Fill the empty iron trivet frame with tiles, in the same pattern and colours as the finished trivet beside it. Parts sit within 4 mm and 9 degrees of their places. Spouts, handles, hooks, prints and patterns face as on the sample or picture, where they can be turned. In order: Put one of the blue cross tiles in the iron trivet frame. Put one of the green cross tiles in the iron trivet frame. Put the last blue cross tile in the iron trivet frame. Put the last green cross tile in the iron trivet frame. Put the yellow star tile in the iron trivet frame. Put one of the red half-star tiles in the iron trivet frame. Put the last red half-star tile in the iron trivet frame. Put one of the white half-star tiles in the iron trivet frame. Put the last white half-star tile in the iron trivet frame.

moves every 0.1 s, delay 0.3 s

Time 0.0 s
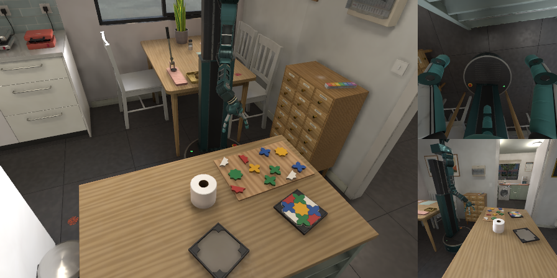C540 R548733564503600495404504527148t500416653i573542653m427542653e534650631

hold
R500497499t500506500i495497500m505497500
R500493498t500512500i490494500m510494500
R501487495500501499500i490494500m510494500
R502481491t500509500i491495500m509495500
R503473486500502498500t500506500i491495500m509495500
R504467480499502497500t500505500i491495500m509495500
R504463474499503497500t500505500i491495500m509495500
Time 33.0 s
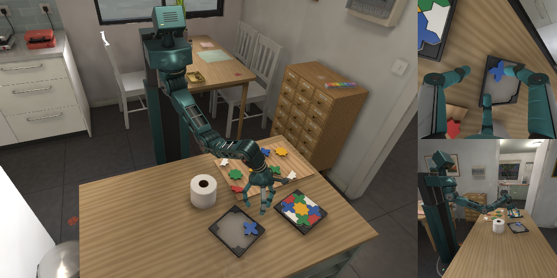C540 R561710404499587450412475459072t500456653i538522653m461522652e512690472

R527503550499502500500
R526505550499502501500
R526507550499502501500
R526509548499502500500
R523510543499502500500
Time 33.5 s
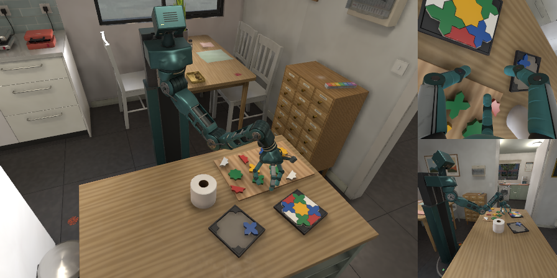C540 R576710432497585447411474463072t500456653i538522653m461522652e522698489

R519510537499502500500
R514509526
R508507515
R504503506
hold
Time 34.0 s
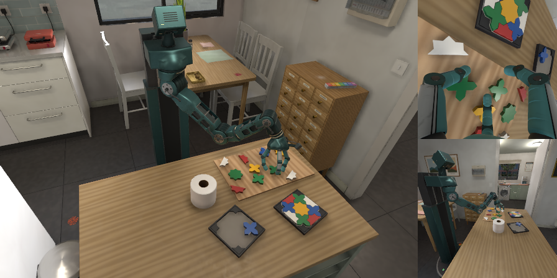C540 R588715456495584446410473467072t500456653i538522653m461522652e527702504

hold
R499500500
hold
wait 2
R500504502499500500500t500506500i495497500m505497500
R500508505t500512500i490494500m510494500
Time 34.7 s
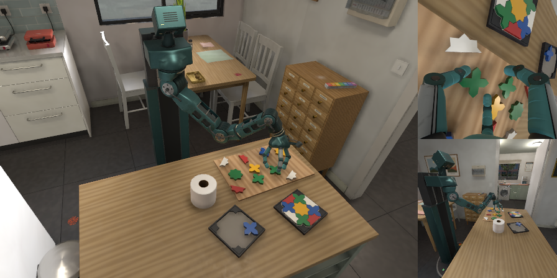C540 R589716459495584446410473467072t500456653i538522653m461522652e527702505

R500510505t500513500i489494500m510494500
R501510502t500513500i489494500m511494500
R500508501t500512500i489494500m511494500
R500504501t500506500i491495500m510494500
Rt500502500i495497500m502499500
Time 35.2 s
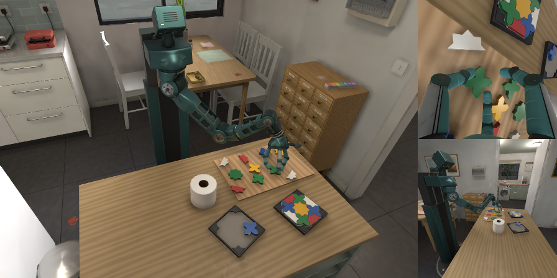C540 R589720460495583445410472467048t500469653i528516653m471517653e526705506

Rt500504498i498499499m504498498
Rt500508497i496497497m507496496
Rt500511496i492495496m512493495
Rt500511496i492495496m513492495
hold
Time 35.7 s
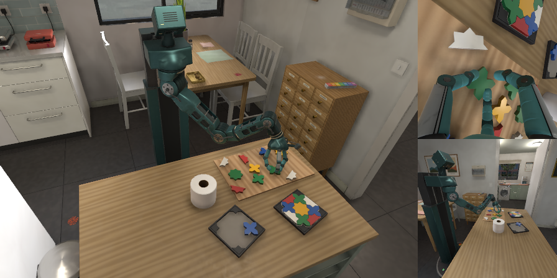C540 R589721460495583445410472467035t500474653i519511652m475514653e525705507

R500497500t500511496
R499494499
R497488494
R495483487
R490480475
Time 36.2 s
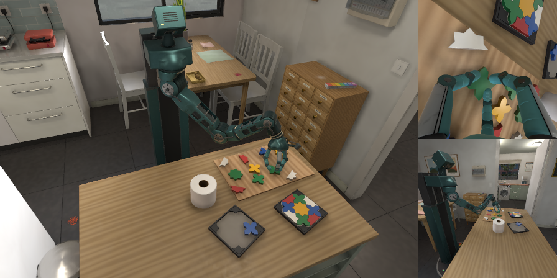C540 R589720460495583445410472467027t500475653i512507648m476514653e526705506

R484481464500499500500
R479485454
R476490448500499500500
R474494446500499500500
R472496446500498500500
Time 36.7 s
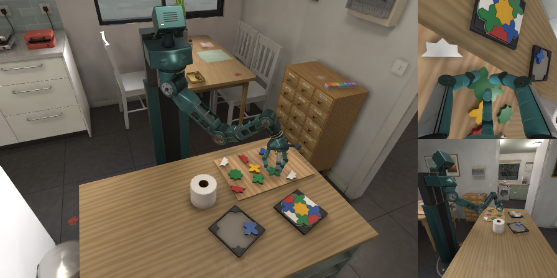C540 R583711445495583445410473466027t500476653i512507648m476514653e525700496

R471496447
R470498448500499500500
R469499449500499500500
R468501450500499500500
R467502450
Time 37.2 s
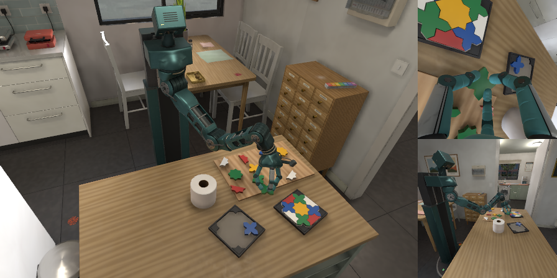C540 R567709415497584445411473464027t500476653i512507648m476514653e516694478

R466503451499498500500
R465505452
R464507454500499500500
R467508459500499500500
R472508466m514493495
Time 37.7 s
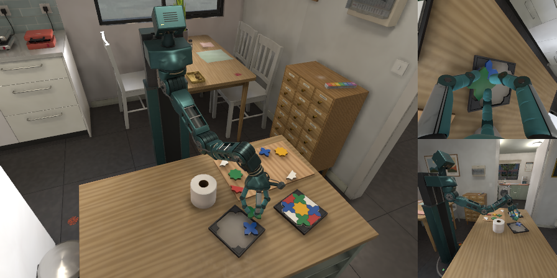C540 R549711387498583445412472462027t500476653i512507648m476514653e504685464

R480507476
R488505486
R495502494
hold
Rm514493494
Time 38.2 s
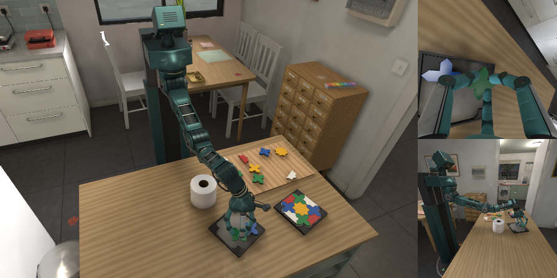C540 R536715370498584445412472461027t500476653i512507648m476514653e496674455

Rm514493494
R500500500500499500500m514493494
Rm514493495
Rm514494495
Rm514494495
Rm514494494
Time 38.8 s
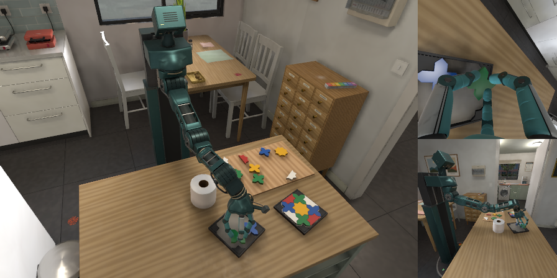C540 R535715370499583445413472460027t500476653i512507648m476514653e496674455

Rm514494494
R500501500m514494494
R501503500501499500500t500510497m514494495
R502507501m514494495
R502510501501499500500m514494495
R501512501501498500500t500510496m514494495
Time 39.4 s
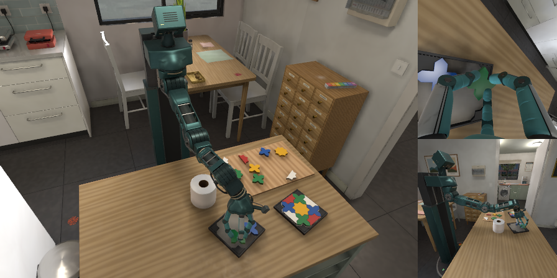C540 R536716370499584445413472460027t500475653i512507648m476514653e496673455

R500510499m514494495
R500508499m514494495
R500505498m514494494
R500502498m514494494
R500500498m514494494
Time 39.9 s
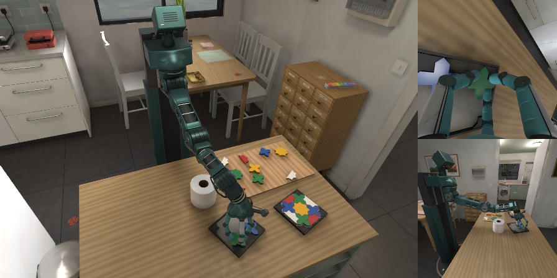C540 R536721370500584446414473457027t500476653i512507648m476514653e496673455

Rm514494494
Rm514494495
Rm514494495
Rm514494495
Rm514494495
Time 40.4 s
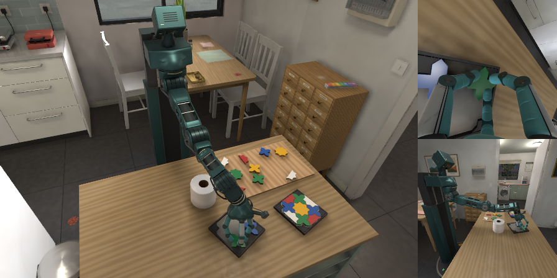C540 R536722369500584446414473458027t500476653i512507648m476514653e496670454

Rm514494494
Rm515494494
Rt500505498m507497498
R500500499t500501500m500500501
Rt500499500i501501500m499501500
R499500499t500498500i502501500m499501500
Rt500498499i503502500m498501499
Rt500497500
R500498500t500491500i512507503m493504500
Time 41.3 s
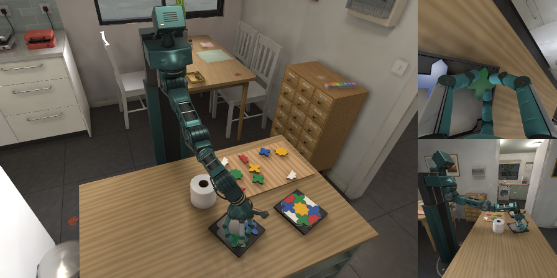C540 R536722369500584446414473458030t500474653i512507648m474515653e496669454

R500493500t500484500i518510504m487508500
R500491500t500483500i521512504m486508500
R500493500t500490499i516509502m492505499
R500494500m498501500
R500493500i505503500
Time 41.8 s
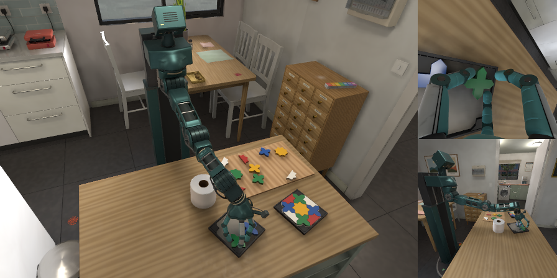C540 R536719369500584446414473457061t500459653i528516652m463521653e496669454

R500492500
R500493500
R500496500
hold
R500500500
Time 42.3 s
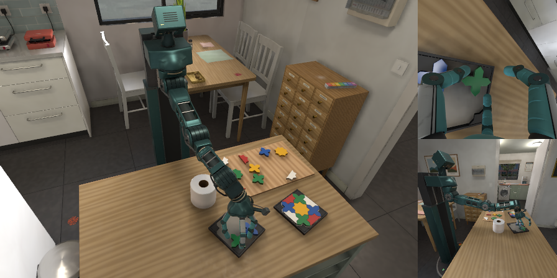C540 R536716369500584446414473458072t500455652i538522652m461523653e496668453

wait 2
R500498500
R500492500e501489500
R500483500e501480500
R500476500e501475500
R500474501e501476500
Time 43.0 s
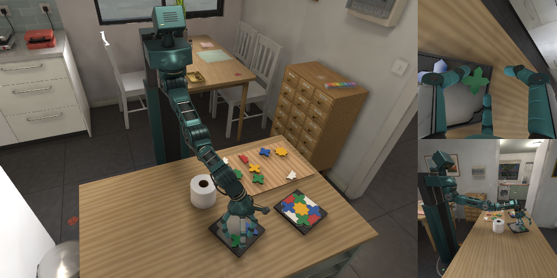C540 R536714369500584446414473458073t500455652i538522652m461522653e496666453

R500473500e501476500
R500475500e501477500
R500480500e500478500
R500488501e501484500
Re501494500
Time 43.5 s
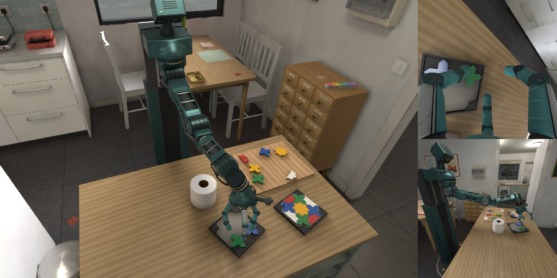C540 R536700369500584446414473458073t500455652i538522652m461522653e496653453

hold
R500500499
R500499499
hold
R501499502
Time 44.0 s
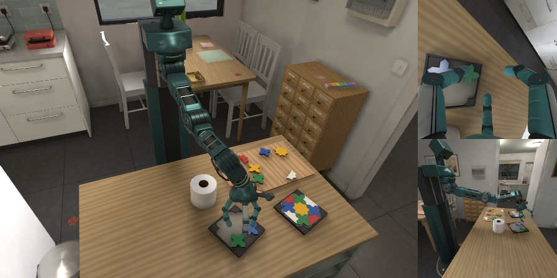C540 R536697369500584446414473457073t500455652i538522652m461522653e496649453

R503498508500501500500
R507499517501502500500
R512499529501503500500
R516499541501504501500
R519500550502505501500
